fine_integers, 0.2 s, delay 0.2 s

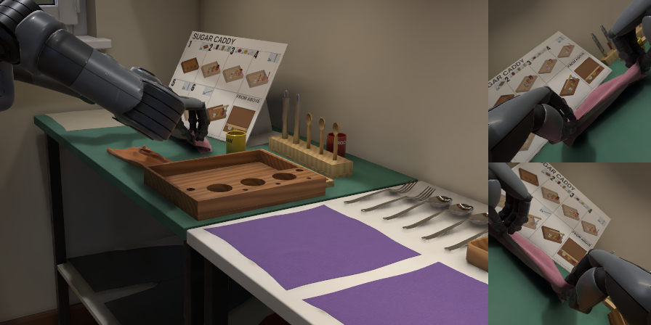R 589 -181 849, 34 -6 -94, 92 -18 34, 0, tips 17 35 122, 24 48 124, 6 45 123, -13 47 121. L 651 -8 849, 30 -15 -94, -83 44 -34, 0, tips 18 -44 122, 25 -58 123, 6 -51 125, -13 -51 121. Base. Camera -591 -1310 1264, 74 61 -29, 64 -77 2
58920,-18053,84872,22029,18167,3270,0,1689,3513,12193,2354,4784,12406,560,4525,12348,-1256,4711,12135,65079,-779,84885,-15149,25090,-4307,0,1798,-4356,12213,2454,-5820,12321,560,-5149,12475,-1294,-5125,12095,0,0,0

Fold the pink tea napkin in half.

56371,-17139,82923,21189,17458,4343,0,2218,6836,10564,2152,2559,11183,560,3612,11845,-1300,4700,12136,62579,154,82853,-14658,24314,-5858,55,2234,-7588,10296,2318,-4246,11596,560,-3872,11849,-1303,-5117,12097,3,0,-3
